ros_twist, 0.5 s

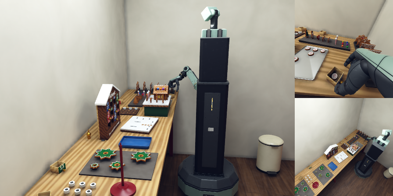R 347 375 934, -38 11 -92, 26 97 1, 50, tips 20 9 149, 20 104 150, 8 53 89, -13 49 79. Base. Camera -2311 158 1611, 94 18 -28, 18 -98 -2

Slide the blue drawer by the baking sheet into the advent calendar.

twist: {linear: {x: 0.024, y: -0.017, z: 0.013}, angular: {x: 0.14, y: 0.33, z: -0.44}}
gripper: {position: 0.045}
thumb: {thumb_x: 0.001, thumb_y: 0.004, thumb_z: 0.000}
index: {index_x: 0.001, index_y: -0.004, index_z: -0.001}
middle: {middle_x: 0.000, middle_y: 0.000, middle_z: 0.001}
ring: {ring_x: 0.000, ring_y: 0.000, ring_z: -0.001}
cmd_vel: {linear: {x: 0.000, y: 0.000}, angular: {z: 0.000}}
